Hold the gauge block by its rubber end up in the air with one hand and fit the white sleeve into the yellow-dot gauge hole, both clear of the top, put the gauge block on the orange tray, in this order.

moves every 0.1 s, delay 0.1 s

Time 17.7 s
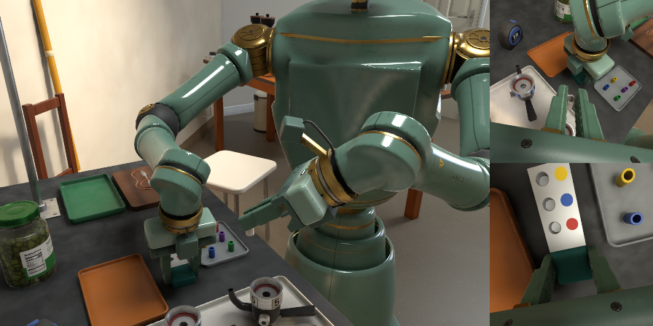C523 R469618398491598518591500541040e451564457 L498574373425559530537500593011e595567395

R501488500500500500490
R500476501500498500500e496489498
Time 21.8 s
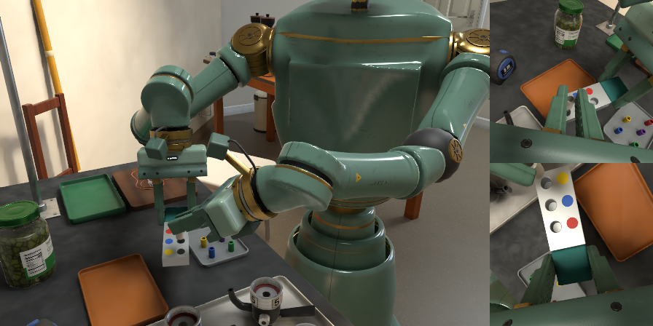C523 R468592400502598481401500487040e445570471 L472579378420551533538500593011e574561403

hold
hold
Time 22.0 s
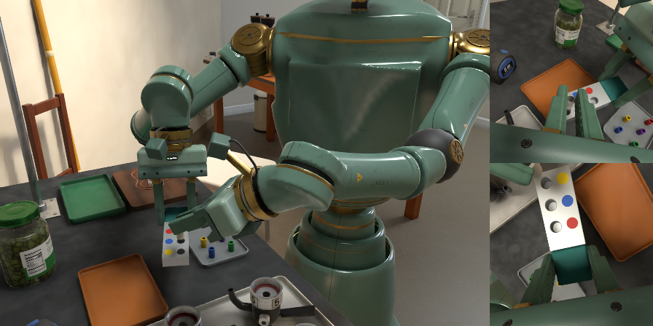C523 R469592400502598481401500487040e445570471 L473579378420551533538500593011e574561403

R501499500497500499500
R501499499494500499500
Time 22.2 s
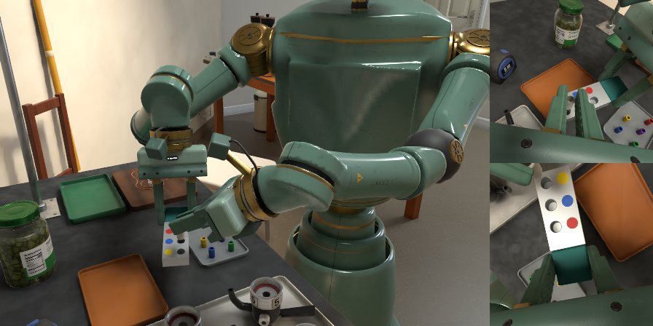C523 R469592400503598479401500487040e445571471 L473579378420551533538500593011e574561403

R501498499492500499500
R501498499491500499500
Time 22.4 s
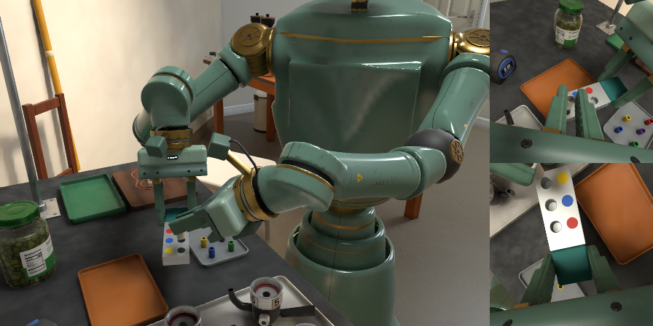C523 R469592399503597475401500487040e446572472 L473579378420551533538500593011e574561403

R501498499491500499500
R501498499493499499500
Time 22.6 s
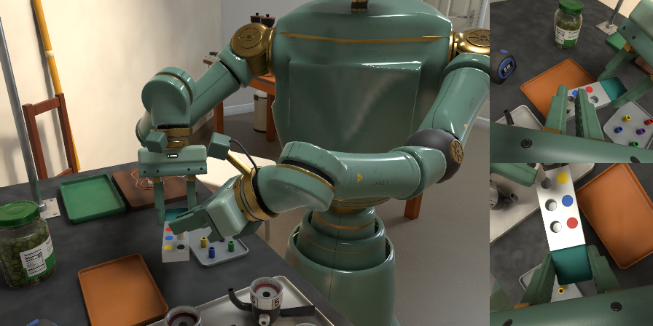C523 R469591399505594468401500487040e448577475 L473579378420551533538500593011e574561403

R501499500496499499500
hold
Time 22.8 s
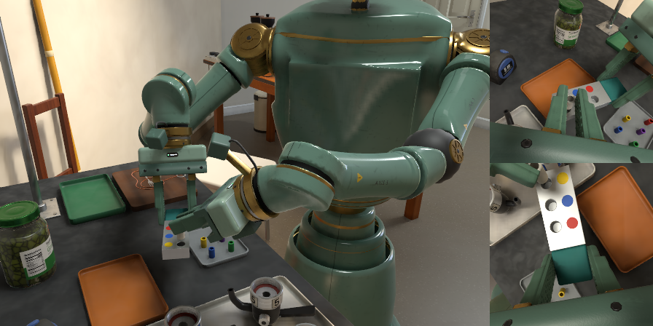C523 R469591399506593465401501486040e448578476 L473579378420551533538500593011e574561403

hold
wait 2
L501503501500500501500
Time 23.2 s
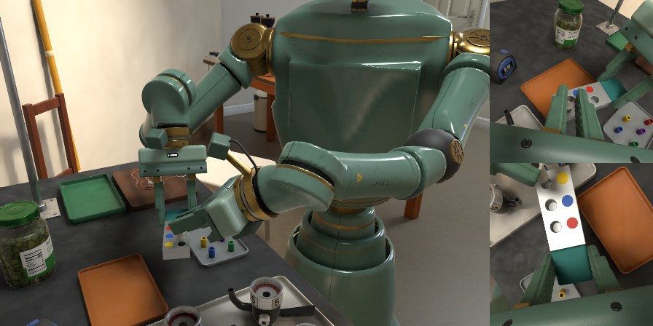C523 R469591399506593465401501486040e449579476 L473579378420551533538500593011e574561403

L501506502499500502500
L501507502
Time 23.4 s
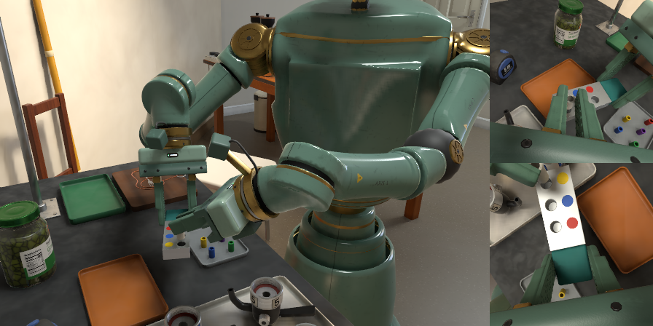C523 R469591399506593465401501486040e449579476 L473580378420550533538500593011e575562403

L500505501499500501500
L500504501
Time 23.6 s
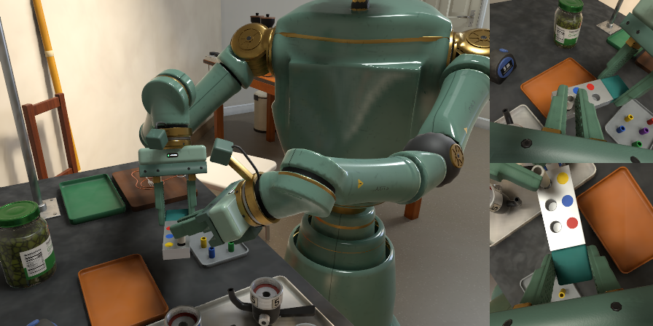C523 R469591399506593465401501486040e449579476 L473582378419550532538502593011e575563403

L500503501
hold
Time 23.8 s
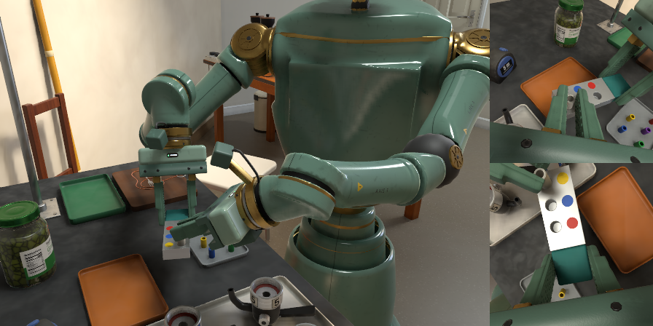C523 R469592399506594465401501486040e448578476 L473582378419549532538502593011e575564404

hold
hold
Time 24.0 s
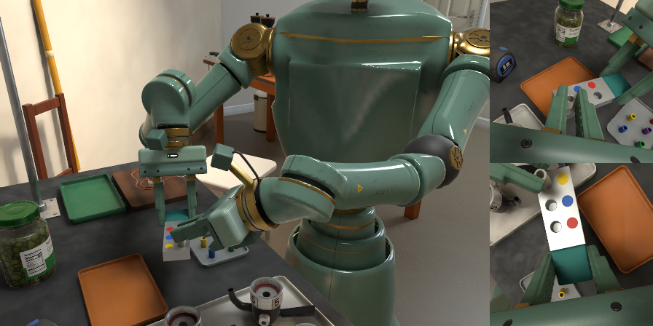C523 R469592399506594465401501486040e448578476 L473583378419549532538502593011e575564404

hold
hold
L500500500
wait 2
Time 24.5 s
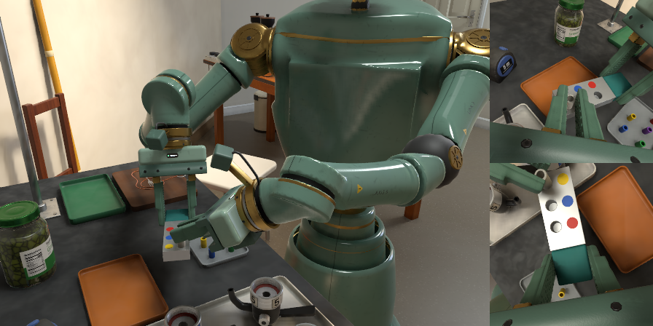C523 R469591399506594465401501486040e448578476 L473583378419549532538502593011e575563404

hold
L501499500
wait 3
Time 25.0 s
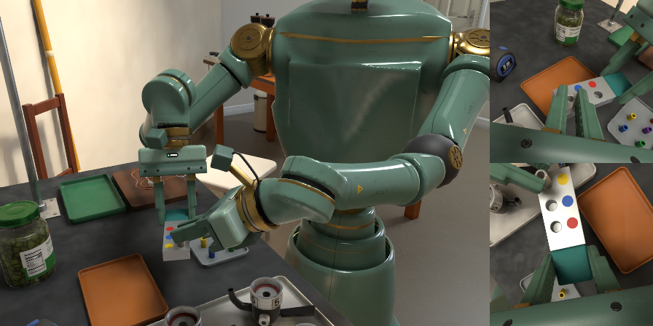C523 R469591399506593465401501486040e449579476 L473583378419549532538502593011e575563404

L500502501
L500505501
L500506500
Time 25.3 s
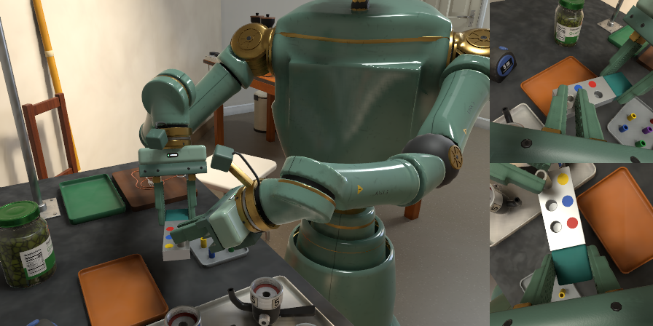C523 R469591399506593465401501486040e449579476 L473584378419550532538502593011e575564404

L501504500
R501498500499500500500 L501502500
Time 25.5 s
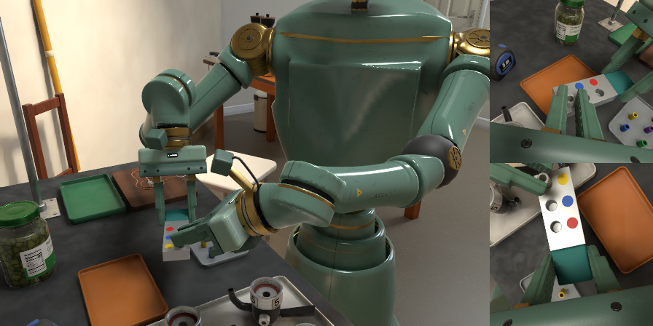C523 R469592399506594465401501486040e449578476 L473585378419549532538502593011e575564404

hold
hold
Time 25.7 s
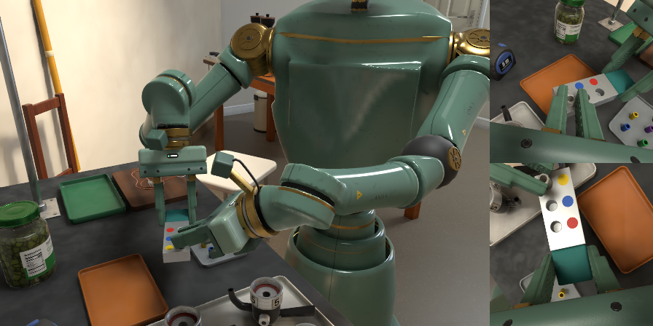C523 R469592399505593465401501486040e449579476 L473585378419549532538502593011e575564404

L500500501
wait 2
L500500501501500500500
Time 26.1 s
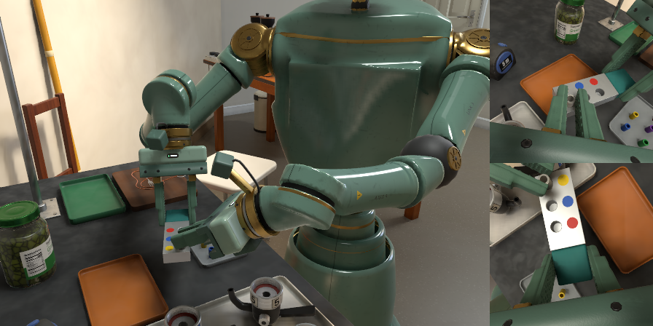C523 R469592399505593465401500486040e449579476 L473585378419549532538502593011e575564404

L500500500502500500500
L500499500503500500500
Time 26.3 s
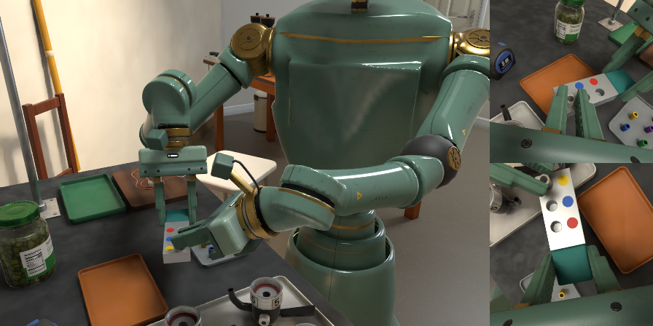C523 R469592399505593465401501486040e449579476 L473585378419549533538500593011e574563404

hold
L500500501501500499500
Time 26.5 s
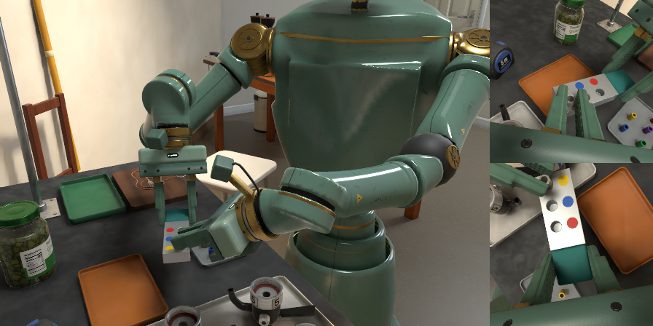C523 R469591399506593464401501486040e449579476 L473585378419548534538499593011e574563404

hold
L500501501500500500500
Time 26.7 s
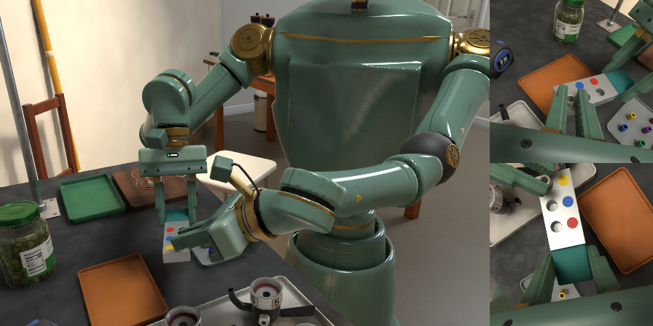C523 R469591399506593464401501486040e449579476 L473586378420549534538498593011e573563404

hold
hold
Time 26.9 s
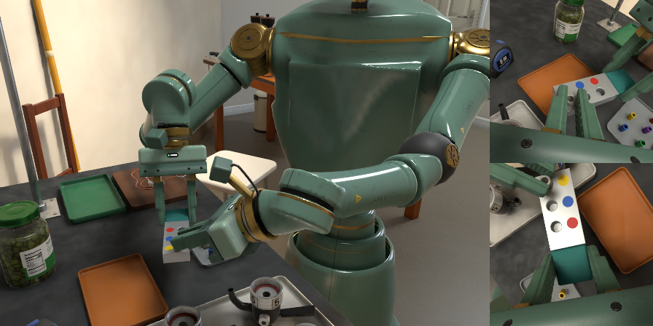C523 R469591399506593464401501486040e449579476 L473586378420549534538498593011e574563404

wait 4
L501499501500500500515
hold
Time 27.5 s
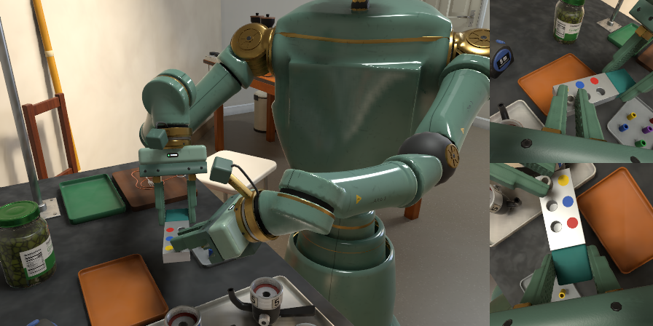C523 R469591399506593464401501486040e449579476 L473586378420549534538498593011e574563404

L500500500
L500500500
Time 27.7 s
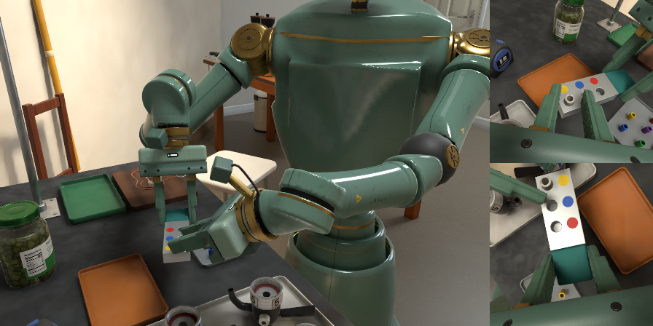C523 R469591399506593464401501486040e449579476 L473586378420549534538498593026e574563404

hold
hold
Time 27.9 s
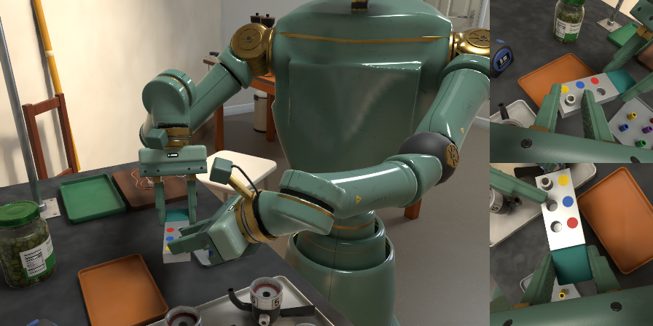C523 R469591399506593464401501486040e449579476 L473586378420549534538498593026e574563404

L505494499
R499499501 L511489496
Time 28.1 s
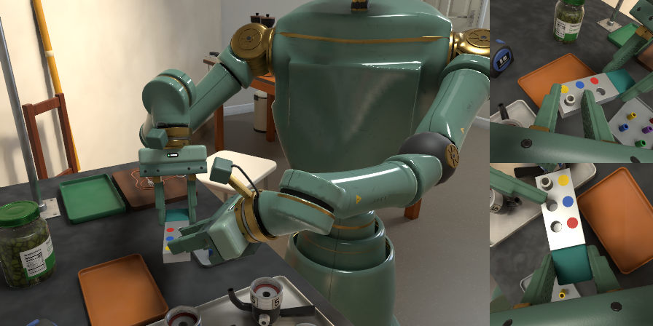C523 R469591399506593464401501486040e449579476 L473585378420549534538498593026e574563404

R495500500 L521484492
R488502498499499500500 L529481489
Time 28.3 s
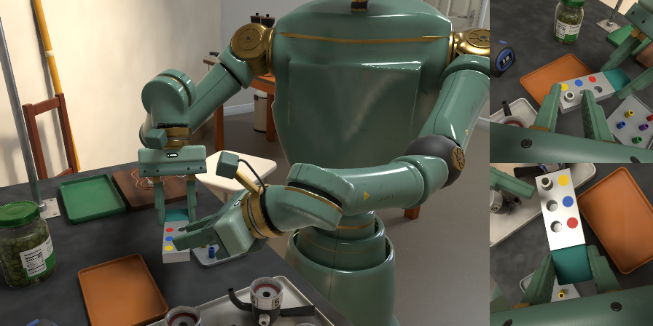C523 R468592399506593464401501486040e449579477 L477582376419549534538498593026e578564402

R479504497498498500500e504507503 L534480487
R470507496498498500500e506509504 L536481486
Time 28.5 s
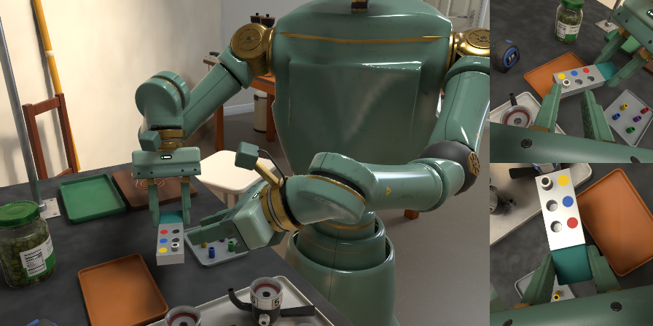C523 R464593398507593464401501485040e449580477 L484578373419549533537498593026e584566399

R462512494497498500500 L536483485
R458516492497497501500 L534485486
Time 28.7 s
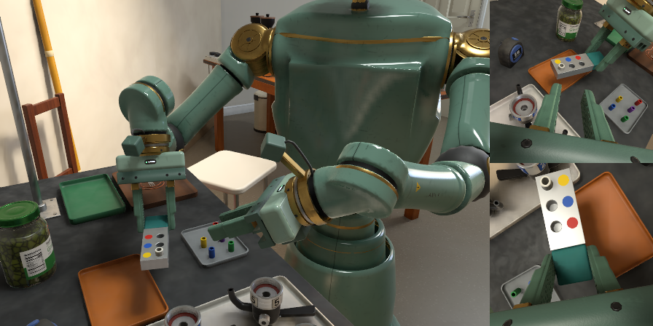C523 R456595396508592462401501483040e451582478 L492574370419549533537498593026e589567397

R460523493497497501500 L527489489
R468528495497498501500 L519492493
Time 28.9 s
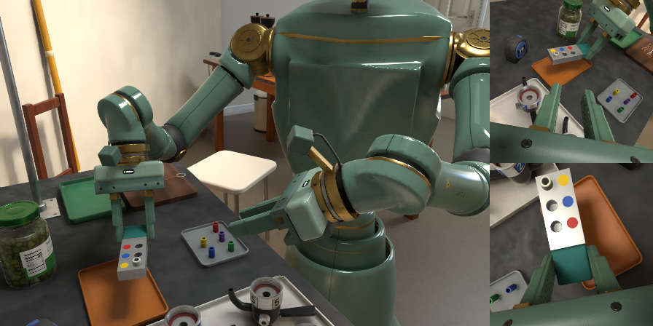C523 R447600394509592461402501480040e452583478 L498572367419549533537498593026e594567395

R480529497498499501500 L509495497
R491526499
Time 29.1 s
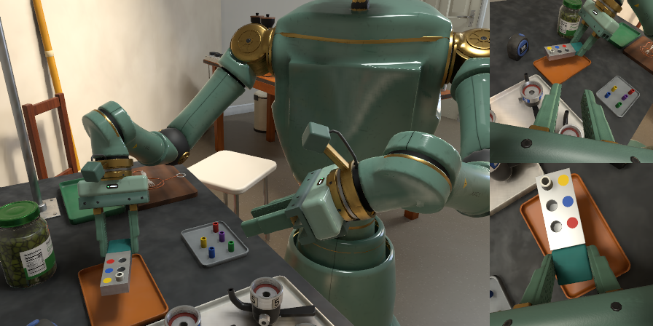C523 R442607394509591460402501479040e454586479 L500571367419549533537498593026e596567395

R498519500e509509503 L501499500
R500514501
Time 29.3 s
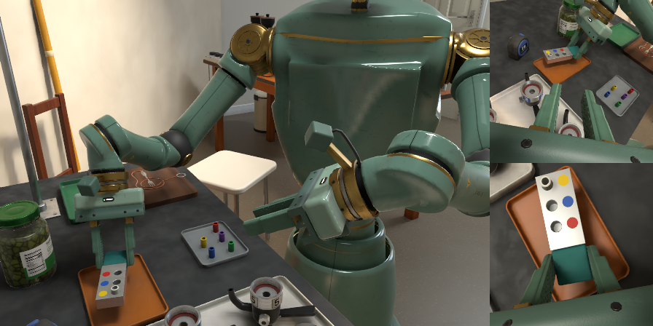C523 R442612394509591460402500479040e456587480 L500571366419549534538498593026e595567394

R501506500
hold
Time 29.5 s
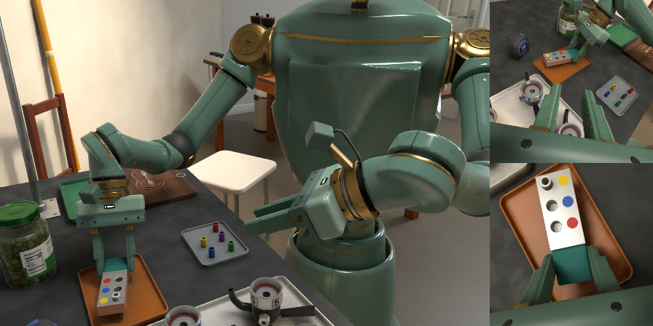C523 R442614394508591460402500479040e456588480 L501571366419549534538498593026e595567394

L500499501
hold
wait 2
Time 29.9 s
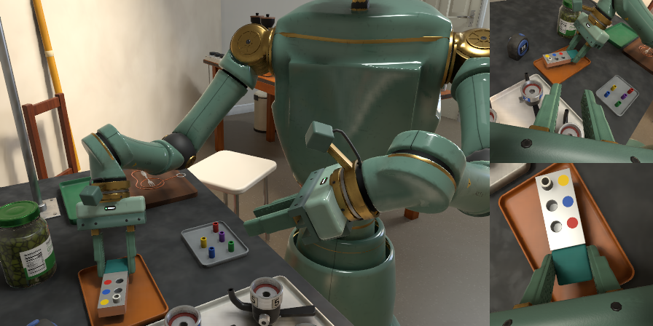C523 R442614393508591460402500479040e456588480 L500571366419549534538498593026e595566394

R500502501499499500500
R500505500
R500505500499499499500
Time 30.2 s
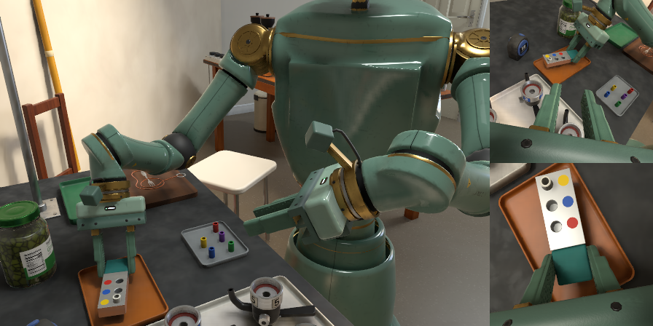C523 R442615394509591460402500478040e457589481 L500571366419549534538498593026e595566394

R500504500
R500503501
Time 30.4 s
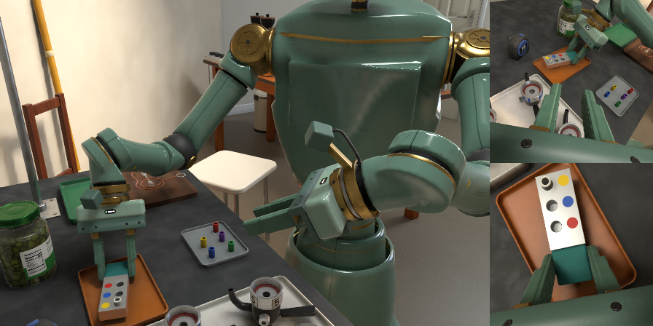C523 R442616393510591459402500478040e457589481 L500571366419549534538498593026e595566394

R500502501
hold
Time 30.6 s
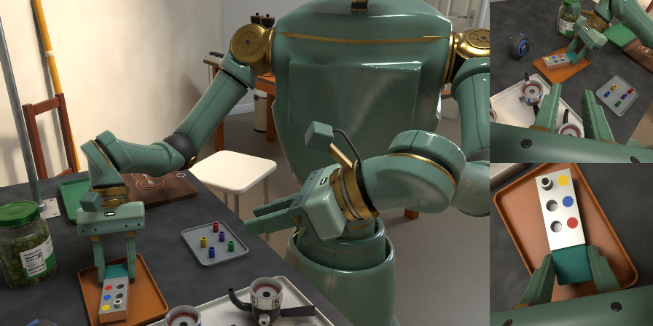C523 R442617393510591459402501478040e457589481 L500571366419549534538498593026e595566394

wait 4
R500500500
R500501500
hold
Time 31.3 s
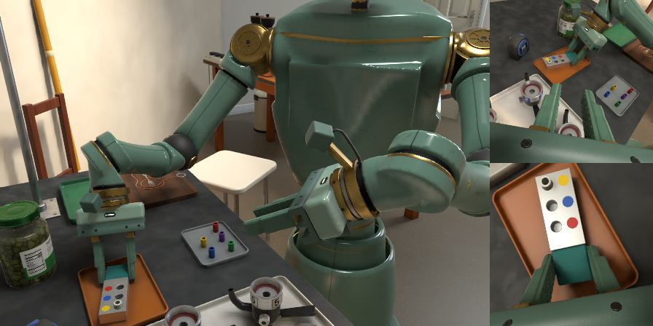C523 R442617393510591459402500478040e457589481 L500571367419549534538498593026e595566394

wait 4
R500499500
hold
hold
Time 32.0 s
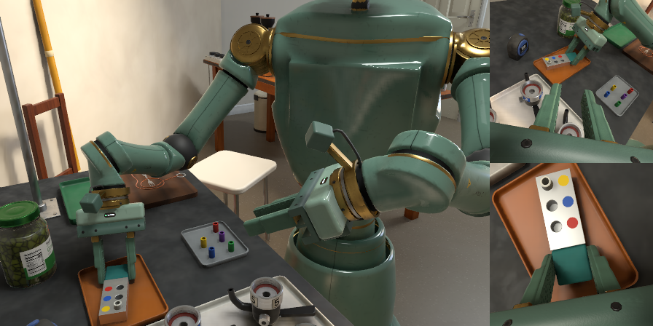C523 R442617393510591459402500478040e457589481 L500571366419549534538498593026e595567394

hold
R500500501500500500512
hold
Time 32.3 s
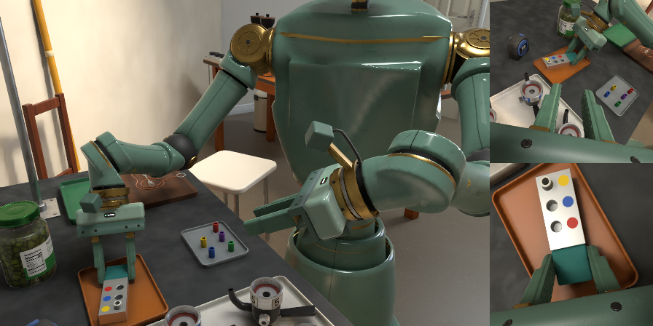C523 R442617393510591460402500478041e457589481 L500571366419549534538498593026e595566394

hold
R501499500
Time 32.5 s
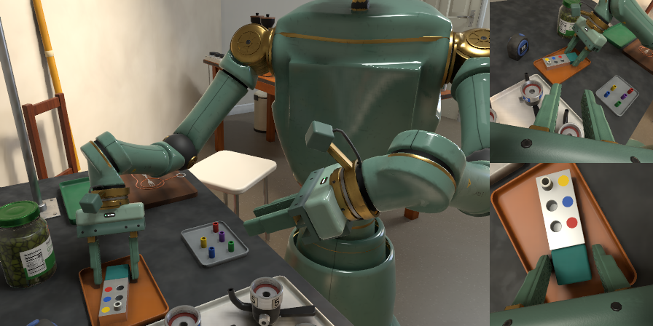C523 R441617394510591460402500478052e457589481 L500571366419549534538498593026e595566394

R501497500
R501491500
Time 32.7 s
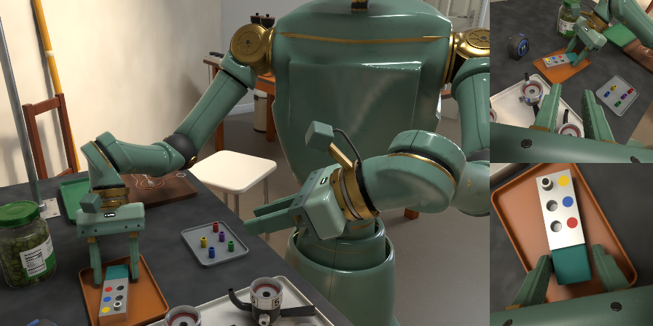C523 R442617393510591460402501478052e457589481 L500571366419549534538498593026e595567394

R500481503
R499468508
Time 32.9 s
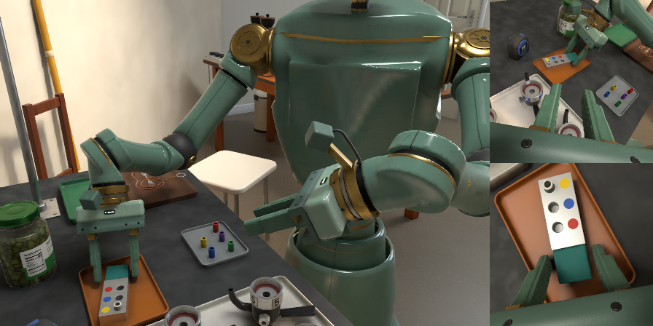C523 R442613394510591459402500478052e456588481 L500571366419549534538498593026e595567394

R498460514
R497458519e482485509
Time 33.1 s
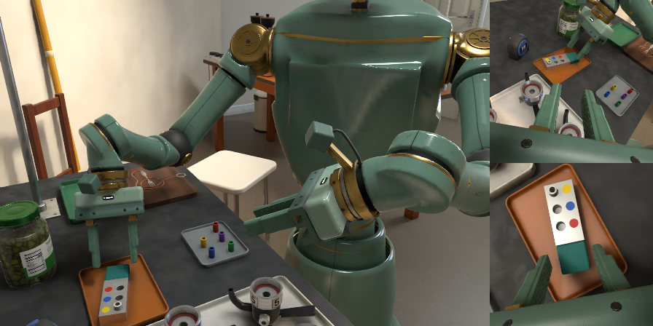C523 R441605396509591459402500478052e452585482 L500571366419549534538498593026e595566394

R496464520
R497473517
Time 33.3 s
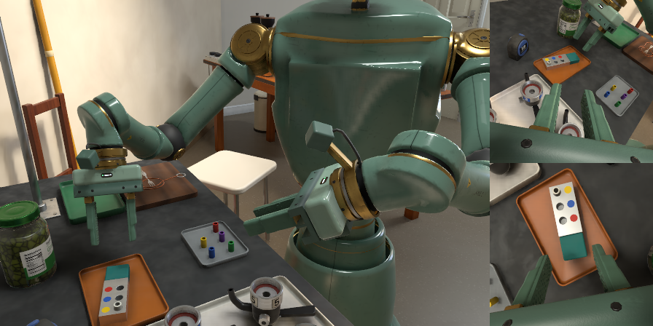C523 R440597400509591459402500478052e448582484 L500571366419549534538498593026e595566395

R498484511
R500493505
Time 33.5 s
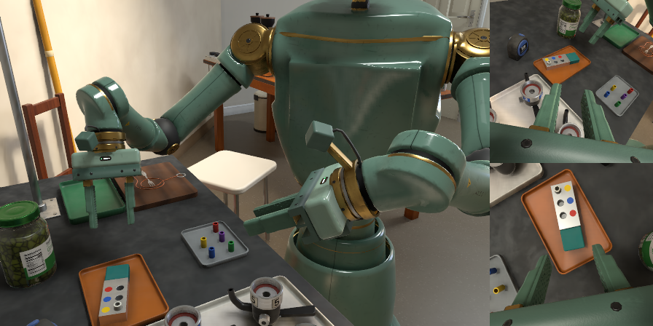C523 R440593403509591459402500478052e446580486 L500571366419549534538498593026e595566395

hold
hold
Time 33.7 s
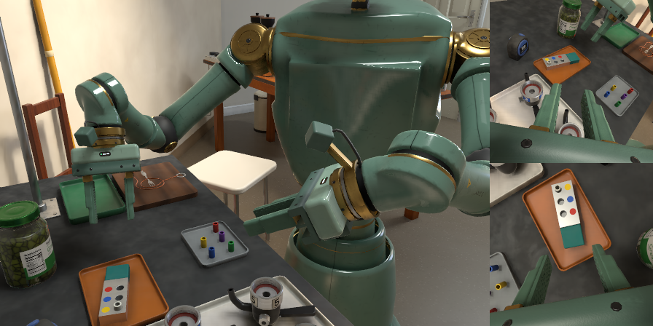C523 R440593403510591459402500478052e445579486 L500571366419549534538498593026e595566395

hold
hold
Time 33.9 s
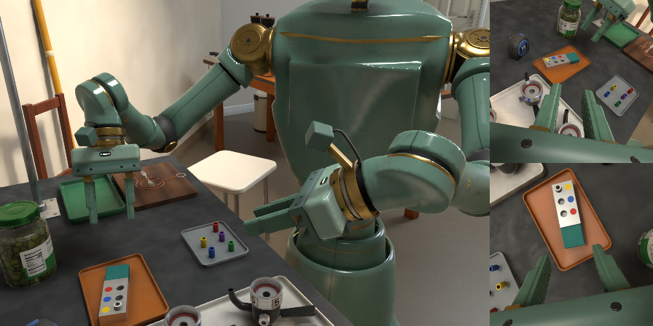C523 R440593403510591459402501478052e445579486 L500571366419549534538498593026e595566395

hold
hold
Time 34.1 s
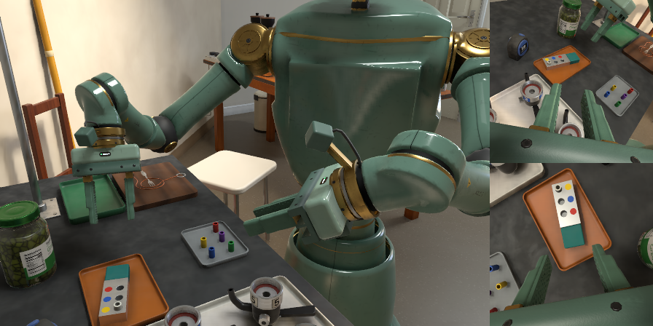C523 R440593403510591459402501478052e445579486 L500571366419549534538498593026e595566395

hold
hold
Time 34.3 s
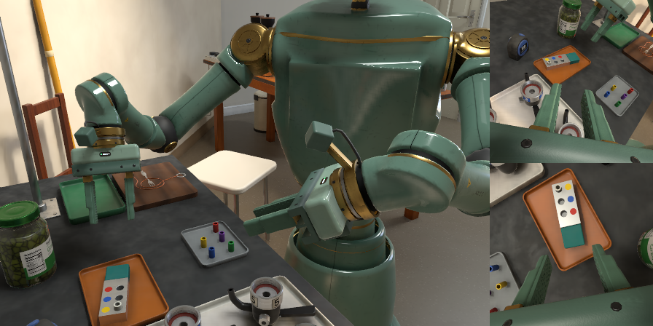C523 R440593403510591459402501478052e445579486 L500571366419549534538498593026e595566395

hold
hold
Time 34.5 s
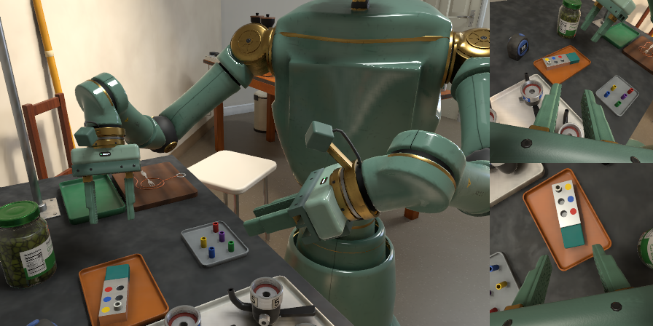C523 R440593403510591459402501478052e445579486 L500571366419549534538498593026e595566395

done
